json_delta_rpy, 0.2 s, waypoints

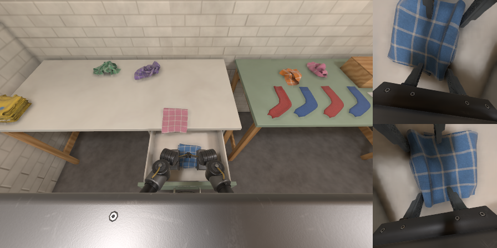R 392 -68 663, 19 18 -97, 98 0 19, 58. L 391 49 662, 18 -17 -97, -98 0 -19, 56. Base. Head 0 57. Camera 120 0 1527, 54 0 -84, 0 -100 0

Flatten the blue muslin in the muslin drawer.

{"right": {"position": {"x": -8.0, "y": 0.0, "z": 0.0}, "rotation": {"roll": 0.0, "pitch": -2.2, "yaw": 0.1}, "grip": 0.37}, "left": {"position": {"x": -8.0, "y": 0.0, "z": 0.0}, "rotation": {"roll": -0.2, "pitch": -2.2, "yaw": 0.0}, "grip": 0.40}, "base": {"forward": 0.1, "left": 0.0, "turn_left": -0.1}}
